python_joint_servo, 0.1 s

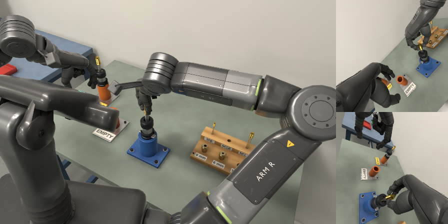R joints -36 138 76 122 -85 65 -125, 429 -78 215, 3 -1 -100, 88 47 2, 10, tips 14 34 124, 24 59 125, 5 59 126, -10 43 56, -22 42 51. L joints 117 45 -66 113 94 -88 37, 441 115 261, 0 0 -100, -82 57 0, 46, tips 15 -16 124, 24 -77 126, 6 -77 125, -10 -40 66, -22 -39 60. Torso joints 179. Camera -98 -203 710, 72 8 -69, 13 -99 2
right.servo_j([-0.625, 2.415, 1.335, 2.127, -1.477, 1.132, -2.183])
right.gripper.move(0.010)
right.move_thumb(0.014, 0.034, 0.124)
right.move_index(0.024, 0.059, 0.125)
right.move_middle(0.005, 0.059, 0.126)
right.move_ring(-0.010, 0.043, 0.056)
right.move_little(-0.022, 0.042, 0.051)
left.servo_j([2.050, 0.794, -1.159, 1.979, 1.649, -1.528, 0.650])
left.gripper.move(0.046)
left.move_thumb(0.015, -0.016, 0.124)
left.move_index(0.024, -0.077, 0.126)
left.move_middle(0.006, -0.077, 0.125)
left.move_ring(-0.010, -0.040, 0.066)
left.move_little(-0.022, -0.039, 0.060)
torso.move(0.179)

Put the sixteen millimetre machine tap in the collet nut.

right.servo_j([-0.604, 2.421, 1.347, 2.090, -1.425, 1.160, -2.191])
right.gripper.move(0.018)
right.move_thumb(0.014, 0.028, 0.124)
right.move_index(0.024, 0.065, 0.125)
right.move_middle(0.005, 0.066, 0.126)
right.move_ring(-0.010, 0.042, 0.057)
right.move_little(-0.022, 0.041, 0.052)
left.move_little(-0.021, -0.039, 0.059)
